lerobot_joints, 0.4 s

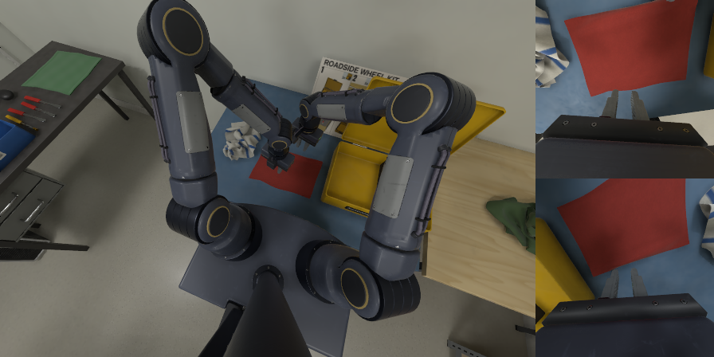R joints -24 61 6 84 -32 49 -113, 480 40 114, 0 0 -100, 27 96 0, 22. L joints -1 42 19 125 -61 38 57, 348 105 113, 0 0 -100, -27 -96 0, 22. Torso joints 576. Base. Head 21 67. Camera 28 21 786, 37 14 -92, 35 -94 0
{"right_j1.pos": -24.0, "right_j2.pos": 61.1, "right_j3.pos": 6.4, "right_j4.pos": 84.2, "right_j5.pos": -31.7, "right_j6.pos": 49.2, "right_j7.pos": -112.8, "right_grip.pos": 20, "left_j1.pos": -0.6, "left_j2.pos": 42.0, "left_j3.pos": 19.4, "left_j4.pos": 124.9, "left_j5.pos": -61.1, "left_j6.pos": 37.8, "left_j7.pos": 56.8, "left_grip.pos": 20, "t1.pos": 576.3, "forward.pos": 0.0, "left.pos": 0.0, "turn_left.pos": 0.0, "pan.pos": 20.6, "tilt.pos": 66.9}

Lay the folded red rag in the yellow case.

{"right_j1.pos": -24.9, "right_j2.pos": 64.8, "right_j3.pos": 10.1, "right_j4.pos": 80.5, "right_j5.pos": -35.2, "right_j6.pos": 51.3, "right_j7.pos": -123.4, "right_grip.pos": 20, "left_j1.pos": -9.1, "left_j2.pos": 44.3, "left_j3.pos": 16.1, "left_j4.pos": 125.0, "left_j5.pos": -59.8, "left_j6.pos": 35.2, "left_j7.pos": 77.9, "left_grip.pos": 20, "t1.pos": 576.6, "forward.pos": 0.1, "left.pos": 0.0, "turn_left.pos": 0.0, "pan.pos": 20.6, "tilt.pos": 66.8}
